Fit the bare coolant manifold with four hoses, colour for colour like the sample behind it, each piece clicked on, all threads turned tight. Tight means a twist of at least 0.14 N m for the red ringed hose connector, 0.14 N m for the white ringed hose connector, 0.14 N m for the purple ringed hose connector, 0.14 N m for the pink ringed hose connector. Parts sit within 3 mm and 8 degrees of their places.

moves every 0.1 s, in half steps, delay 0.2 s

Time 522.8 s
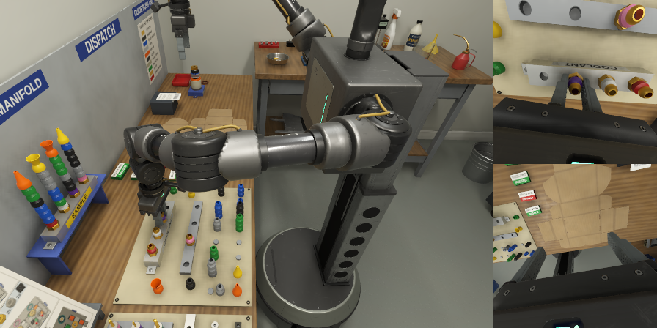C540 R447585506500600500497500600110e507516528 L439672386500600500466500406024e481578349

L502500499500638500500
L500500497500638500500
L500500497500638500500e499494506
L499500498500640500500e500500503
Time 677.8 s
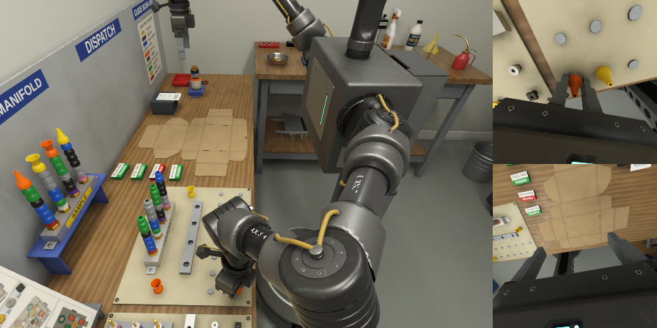C540 R447585505500600500497500600110e507516528 L497676335500600500551500586024e526577291

L419426534
L414428535
L413426536
L414426535
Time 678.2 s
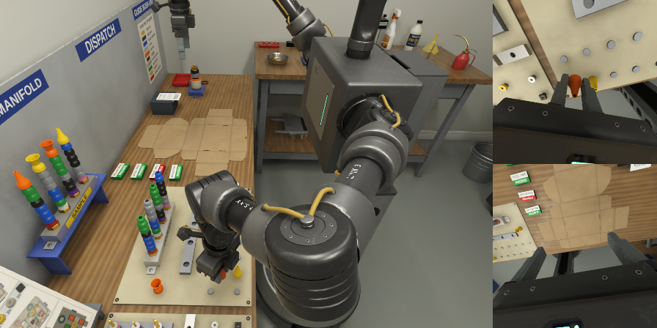C540 R447585506500600500497500600110e507516528 L484663340500600500551500586024e517569298

L414426535e453436560
L414428535e454432567
L413426533
L416428533
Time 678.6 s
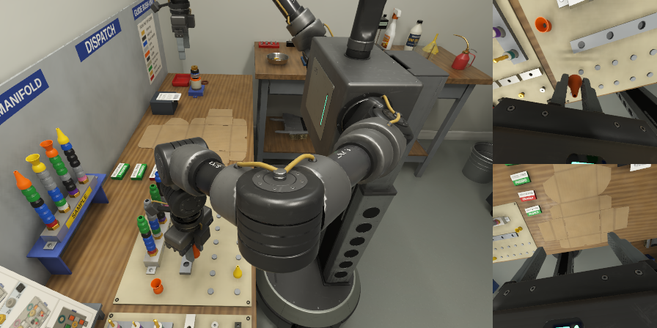C540 R447585505500600500497500600110e507516528 L468649346500600500551500586024e508558309

L416428533e460450577
L416428533e463442587
L417432532
L428456529
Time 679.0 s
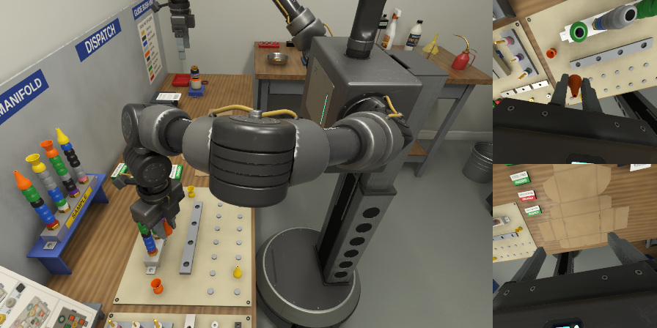C540 R447585505500600500497500600110e507516528 L452636353501600500551500586024e500548323

L445488522
L468514511
L487524503
hold
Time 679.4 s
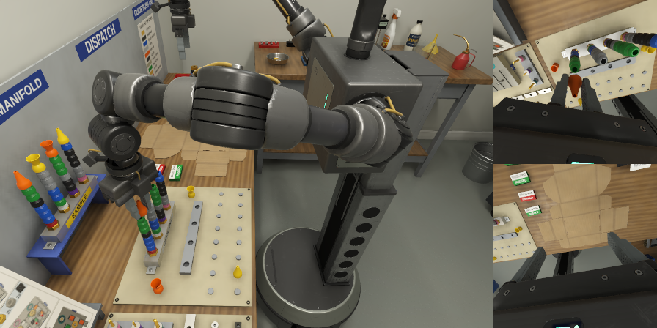C540 R447585506500600500497500600110e507516528 L439629358500600500551500586024e494546335

L503508500
hold
hold
L500500500
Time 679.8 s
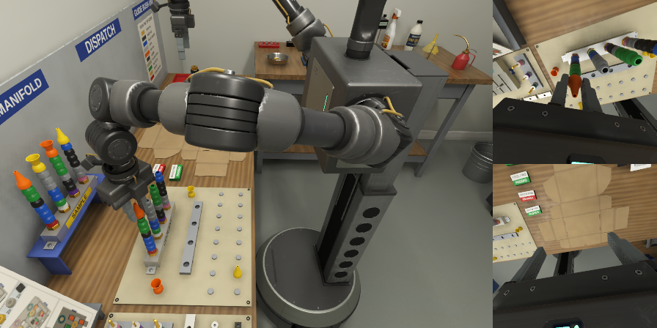C540 R447585505500600500497500600110e507516528 L438632358500600500551500586024e494548335

L499508498
L499522498
L500534500
L500536500
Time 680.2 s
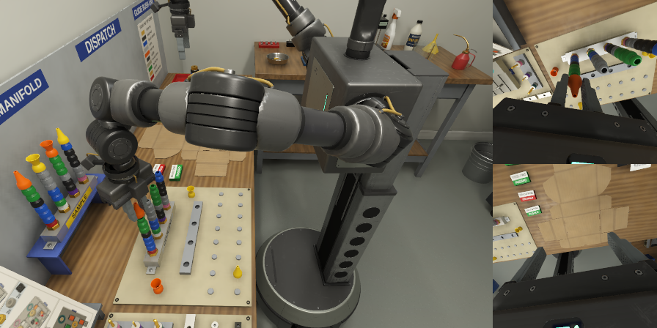C540 R447585506500600500497500600110e507516528 L438633358500600500551500586024e494548335

L500534500
L500538500
L499540498
hold
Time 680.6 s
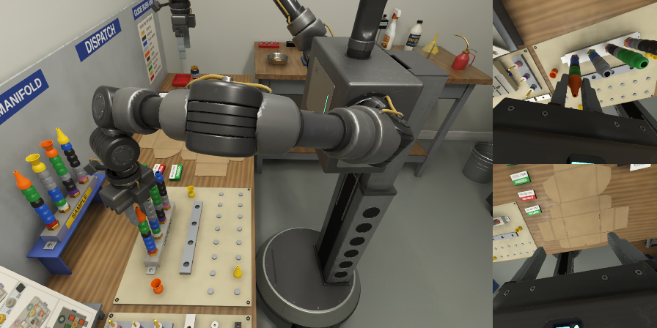C540 R448585506500600500497500600110e507516528 L438636358499600500551501586024e493551334

L499522498
L499504498
L499496498
L500494500
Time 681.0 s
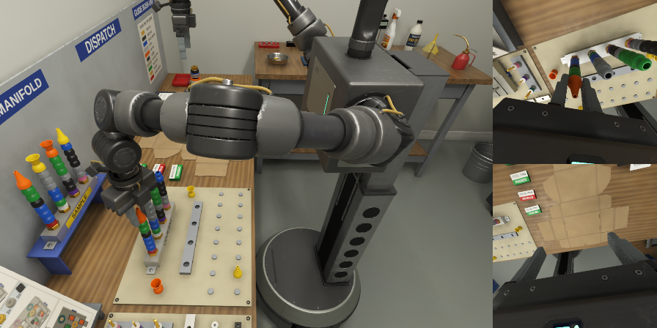C540 R448585506500600500497500600110e507516528 L438637358499600500551501586024e493551334

hold
hold
hold
L500496500
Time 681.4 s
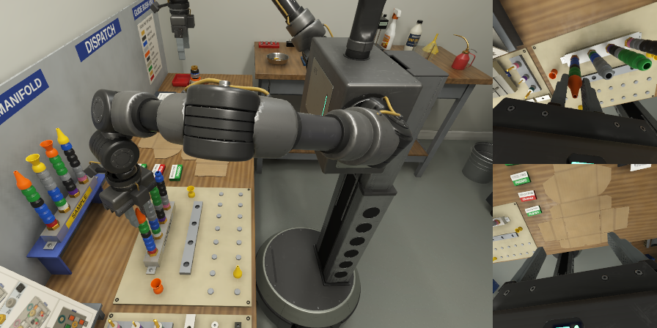C540 R447585505500600500497500600110e507516528 L438637358500600500551500586024e493551334

L500500500500500500512
hold
hold
hold
L500498500
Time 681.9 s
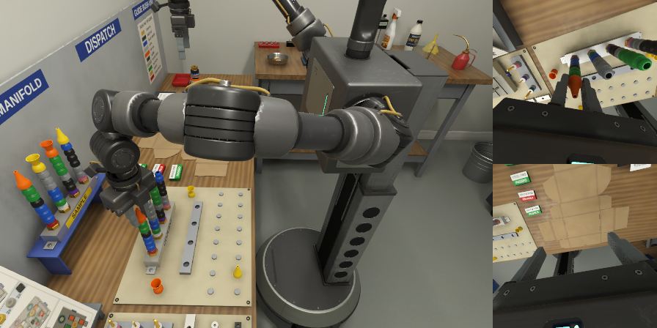C540 R447585506500600500497500600110e507516528 L438637358500600500551500586034e493551334

L500478500
L501454502
L505422512500494500500
L507410528500488500503e516440528
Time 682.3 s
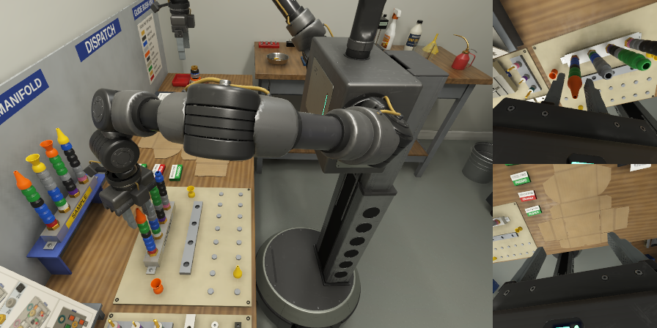C540 R447585505500600500497500600110e507516528 L438635358500600500551500586036e494549334

L516434560500482500500
L524480589499482498500
L530524608499482498500e484500540
L529540611500482500500e480504545
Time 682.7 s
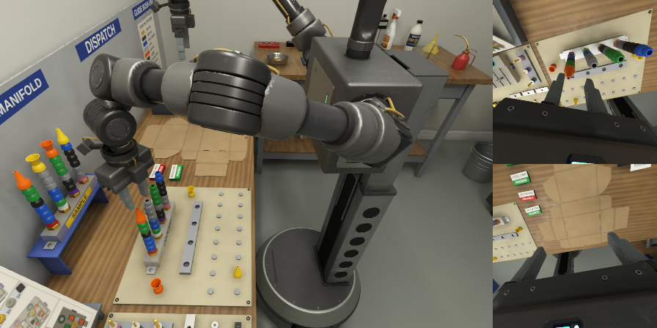C540 R447585506500600500497500600110e507516528 L440621365500600500544500590039e495541339

L531546609500482500500e479510546
L531544609502482499500e473522549
L531544609502482499500e471528553
L530544608501482502500
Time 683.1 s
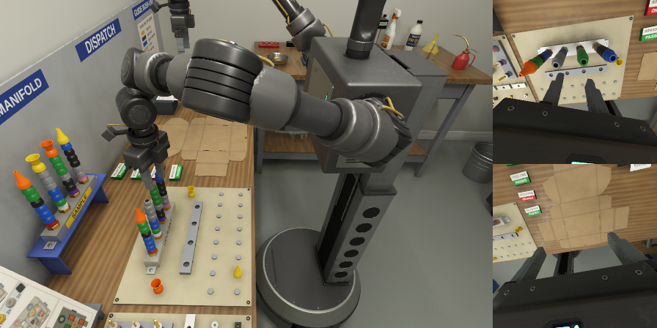C540 R447585506500600500497500600110e507516528 L446629386500600499533501594039e491543348

L531548609500482500500
L530548608500482500500
L527562595500482500500
L522578580501484502500
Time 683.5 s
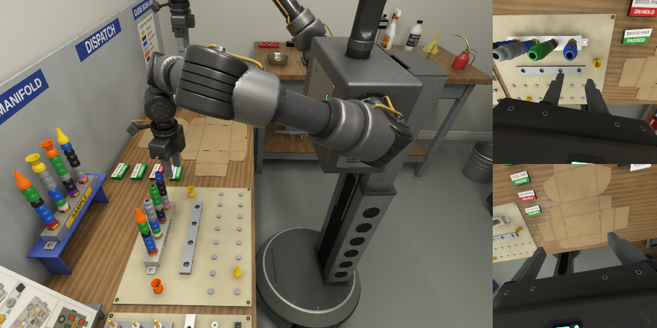C540 R447585506500600500497500600110e507516528 L451637406500600500522500598039e485549361

L515588550500484500500
L508586525502482499500
L502570506502482499500
L501550502501484502500
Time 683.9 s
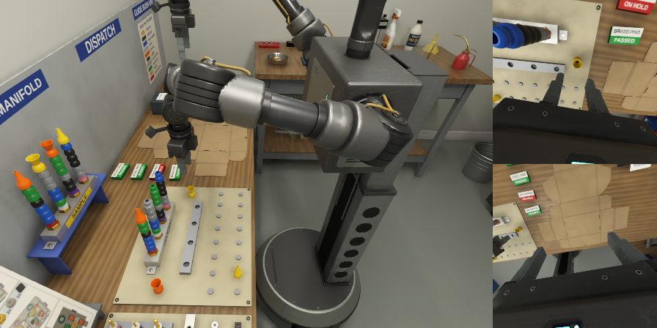C540 R447585506500600500497500600110e507516528 L455651420500600499511501599039e481560370

L500526500501490502500
hold
L500500500500498500500
hold
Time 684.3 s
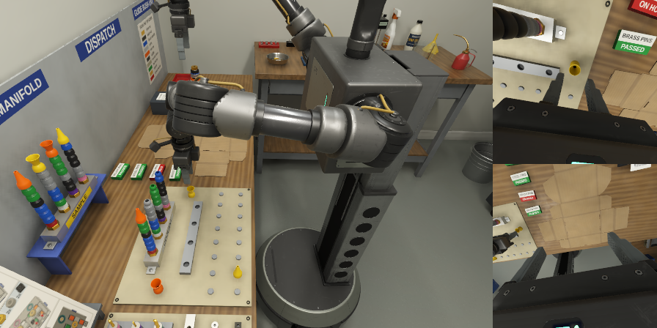C540 R447585505500600500497500600110e507516528 L455660420500600500502500600039e480566369

hold
L500522500
L500548500e495530507
L502576499e493544511
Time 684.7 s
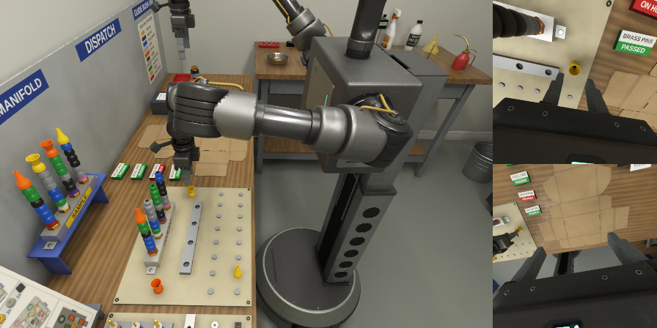C540 R447585506500600500497500600110e507516528 L455660420500600500501500600039e480566370

L500582500e493552511
L500576500
L500560500
L500538500
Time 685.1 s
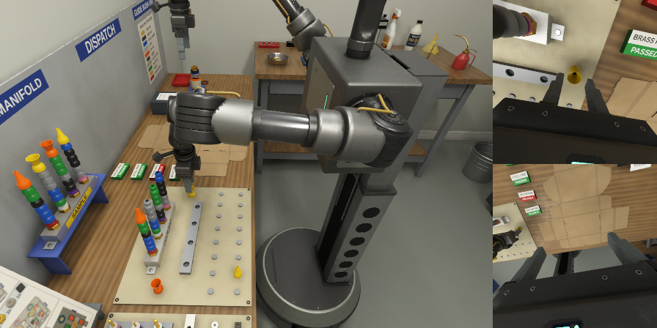C540 R447585506500600500497500600110e507516528 L455674420501600500501500600039e479576372

L503520500
hold
hold
L500500500
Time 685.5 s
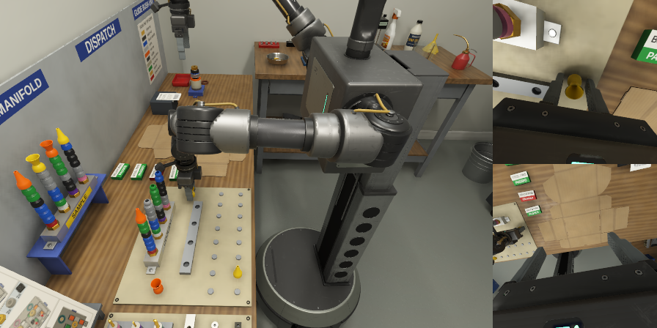C540 R447585506500600500497500600110e507516528 L455680420500600500501500600039e478580373

L500500500500500500479
hold
hold
hold
hold
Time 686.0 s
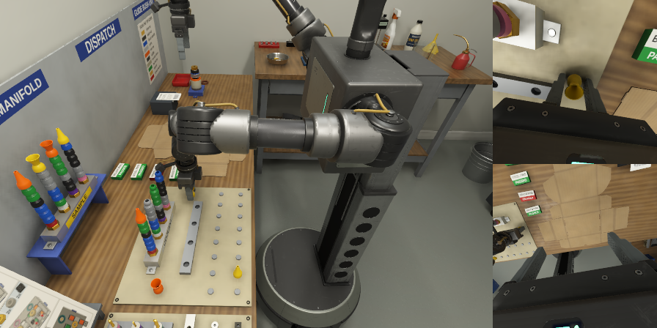C540 R447585506500600500497500600110e507516528 L456681420500600500501500600025e478580373

hold
hold
L500500500500500500490
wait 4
L500482500
L500460500
L500428500
L502406499
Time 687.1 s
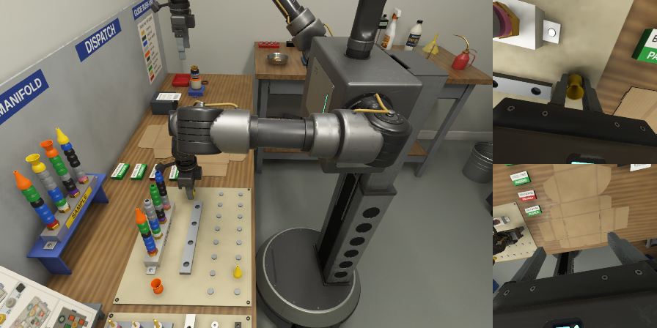C540 R447585506500600500497500600110e507516528 L455679420500600500501500600024e478578372

L500388500
L500380497
L499378496e519412489
L495382488e523416486
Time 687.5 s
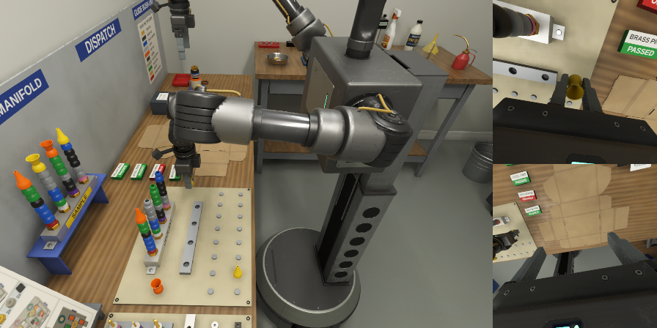C540 R447585506500600500497500600110e507516528 L455661420500600500501500600024e480565369

L488398463e524428470
L478416435e524444451
L469442409e523460437
L463460393
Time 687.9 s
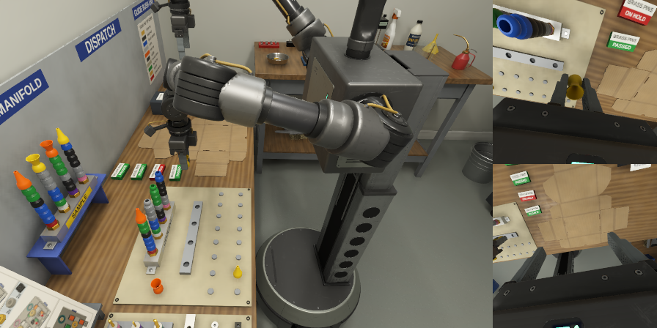C540 R447585506500600500497500600110e507516528 L454640416500600500501500600024e484551364

L462472386
L461474387
L461474390
L463476393
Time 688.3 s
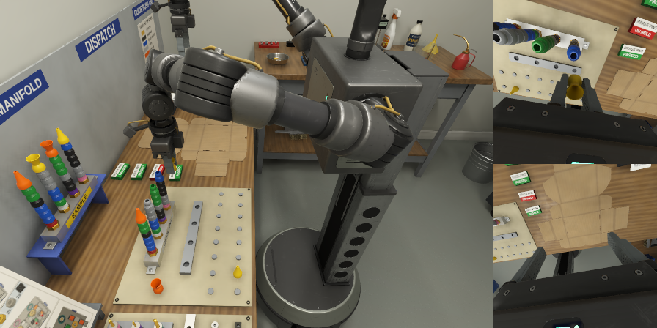C540 R447585505500600500497500600110e507516528 L447633397501600500501500600024e488546351

L467486400
L472498416
L482512447
L491520474
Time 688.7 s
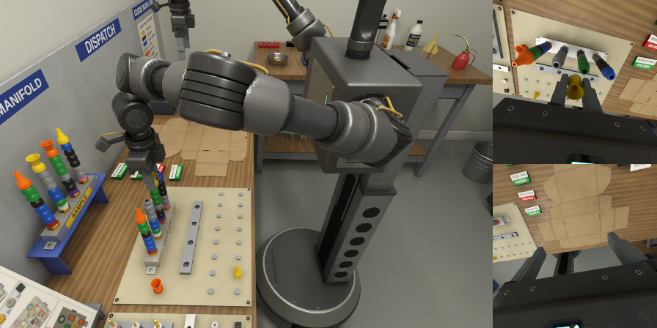C540 R447585506500600500497500600110e507516528 L440629377501600500502500600024e491546344

L496516493
hold
hold
hold
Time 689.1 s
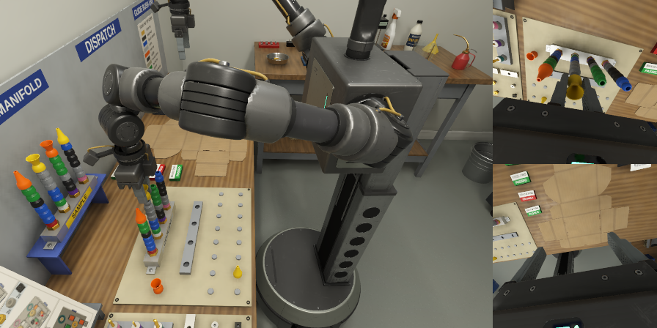C540 R447585506500600500497500600110e507516528 L438632372500600500502500600024e491548342

L500516500
L500530500
L500538500
L498534501
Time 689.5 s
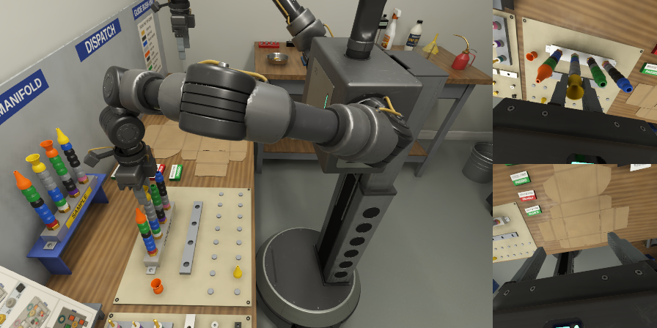C540 R447585506500600500497500600110e507516528 L438634372501600500501500600024e490549342

L500534500
L499540498500500500500
L499540498
L497532497
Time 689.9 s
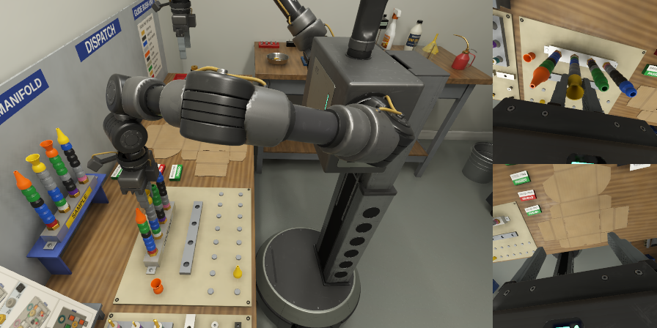C540 R448585506500600500497500600110e507516528 L439637372499600500501500600025e490551341

L497516497
L497500497
L499496498
hold
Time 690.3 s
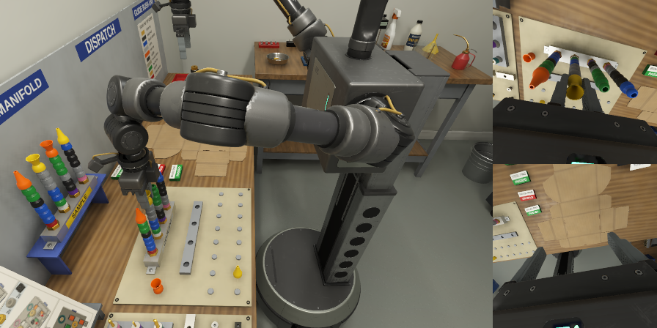C540 R448585506500600500497500600110e507516528 L439637372500600500501500600024e490551341

L500496500
hold
hold
L498498501
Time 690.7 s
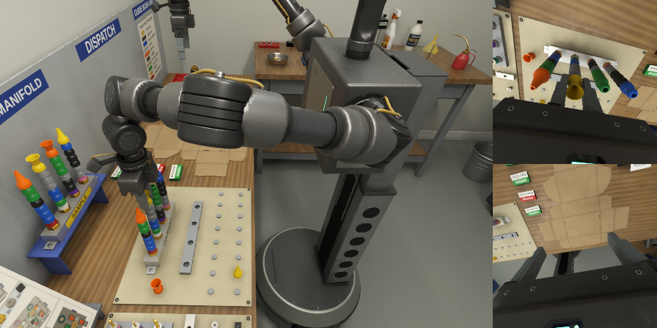C540 R447585506500600500497500600110e507516528 L438637372500600500501500600024e490551341

L500500500500500500512e501492504
L500500500
hold
hold
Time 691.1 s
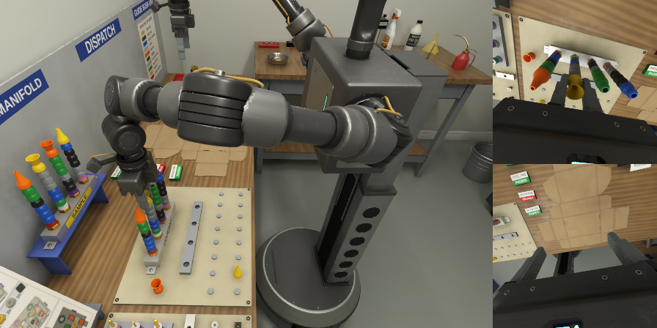C540 R447585506500600500497500600110e507516528 L438637372501600500501500600029e490550342

L500498500
L500478500
L502452499
L502420493
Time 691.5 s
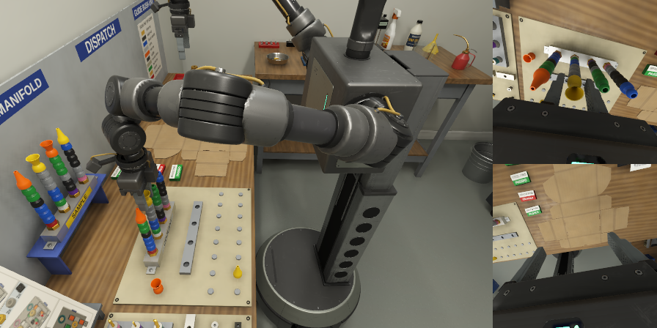C540 R447585505500600500497500600110e507516528 L438636372501600500501500600036e490549342

L505406481498500501503
L512432446e534452475
L521474410500500500500e538474445
L528510383
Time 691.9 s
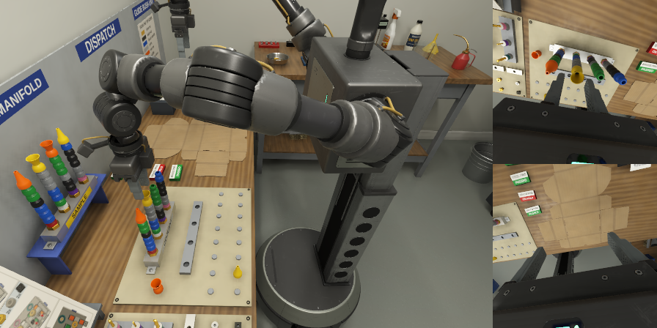C540 R447585506500600500497500600110e507516528 L439621369499600500501500600039e494540341

L527520379
L525524380
L524530391
L517558423
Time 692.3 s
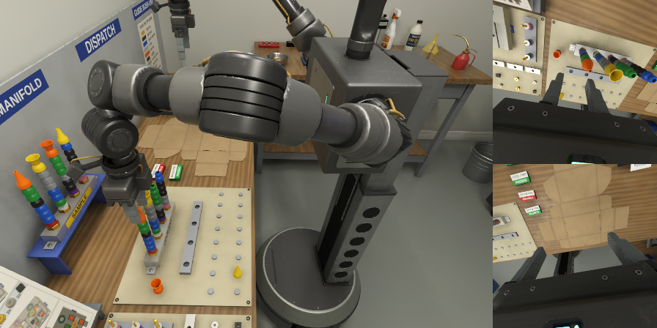C540 R447585505500600500497500600110e507516528 L444623346500600501501499600039e502541327

L511592457
L503616485
L501620494e481578480
L498610501e480578485
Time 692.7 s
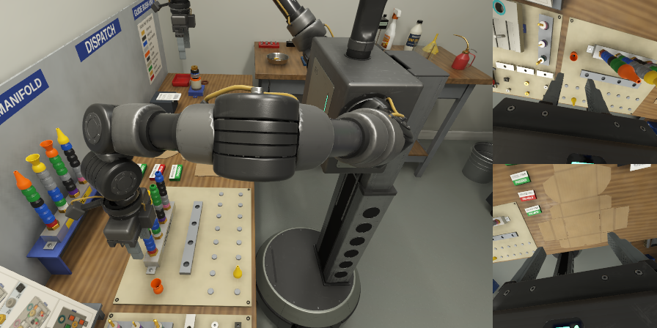C540 R447585506500600500497500600110e507516528 L446638336500600500501500600039e503550318

L501596502e484580484
L501570502
L502548499
L500526500
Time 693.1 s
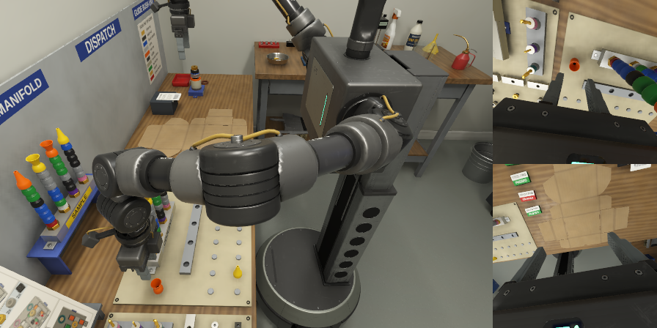C540 R447585506500600500497500600110e507516528 L446657336500600500501500600039e500564316

hold
hold
hold
hold
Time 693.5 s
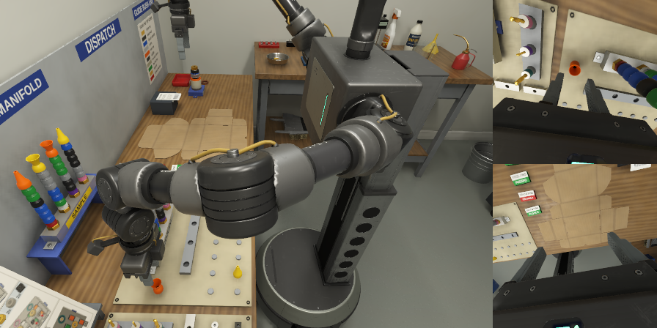C540 R447585506500600500497500600110e507516528 L446660336500600500501500600039e499566316

hold
L500524500
L500548500
L500574500
L500582500
L500576500
